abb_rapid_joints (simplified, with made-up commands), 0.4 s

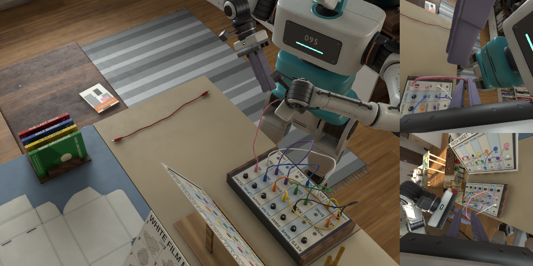R joints 125 50 -96 124 -63 49 -87, 385 -9 396, 22 67 -70, -22 -67 -71, 26. L joints 95 31 -82 96 132 -94 -22, 336 45 301, -50 -31 -80, -86 12 49, 11. Torso joints 381. Base. Camera 1320 452 1325, -53 -41 -75, -62 79 0
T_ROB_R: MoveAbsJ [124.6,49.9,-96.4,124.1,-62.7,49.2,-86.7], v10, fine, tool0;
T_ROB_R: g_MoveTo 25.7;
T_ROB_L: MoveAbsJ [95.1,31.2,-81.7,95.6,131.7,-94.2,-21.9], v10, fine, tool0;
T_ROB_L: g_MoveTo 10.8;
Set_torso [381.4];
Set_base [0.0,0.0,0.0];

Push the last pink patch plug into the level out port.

T_ROB_R: MoveAbsJ [124.8,59.3,-96.0,119.5,-55.9,63.9,-100.9], v300, fine, tool0;
T_ROB_L: MoveAbsJ [96.2,41.7,-79.3,107.6,124.9,-86.6,-20.1], v150, fine, tool0;
T_ROB_L: g_MoveTo 0.0;
Set_base [-0.1,0.0,0.0];
